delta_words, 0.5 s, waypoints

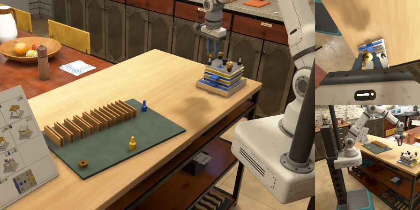R 272 576 1555, 11 99 6, -60 2 80, 29. Base. Camera 775, 3 48 88, 100 -5 0

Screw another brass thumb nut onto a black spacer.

R right 120 down 9 away 91 tipnear 4 ccw 18 tipleft 3 close 29
